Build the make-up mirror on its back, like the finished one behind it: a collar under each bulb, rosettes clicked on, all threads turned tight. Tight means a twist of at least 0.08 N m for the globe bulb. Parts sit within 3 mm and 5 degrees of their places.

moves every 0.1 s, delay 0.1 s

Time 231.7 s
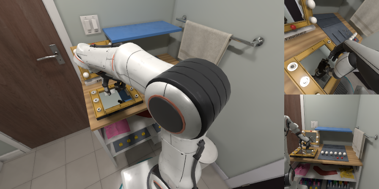C545 R462620376484599497573514566040t521536676i534597678m509597678r486557594l470555585e519533278 E480545

R523500506498519500500
R523499505499519500500
R523499505499519500500
R523499505499519501500
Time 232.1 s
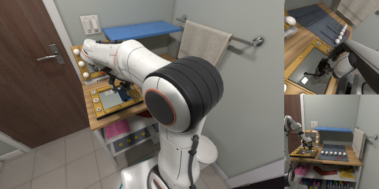C545 R470620378482598499587516546040t521536676i534597678m509597678r486557594l470555585e519534280 E480545

R523500505499519501500
R522500504498518500500
R522500504498518500500
R523499505499519500500
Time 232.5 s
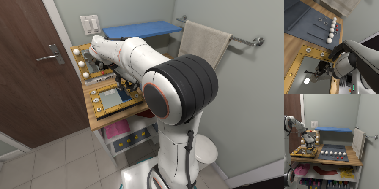C545 R479620381480598502596519518040t521536676i534597678m509597678r486557594l470555585e518534283 E480545

R523499505499519500500
R522499504499519500500
R522500504499519500500
R521499504499518501500
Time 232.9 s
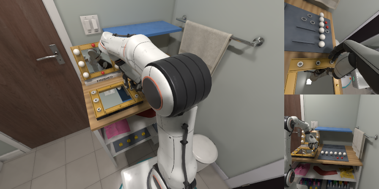C545 R489620383481598507597520489040t521536676i534597678m509597678r486557594l470555585e518535288 E480545

R522500504499518501500
R522499504499519500500
R522500504498519500500
R521499504499519500500
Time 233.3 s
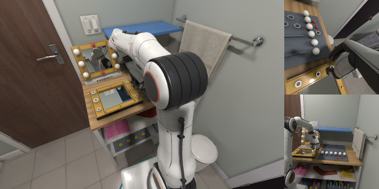C545 R498620385482598511590521461040t521536676i534597678m509597678r486557594l470555585e518536292 E480545

R521499504499518500500
R521500504499519500500
R521500504499519501500
R521500504499518501500
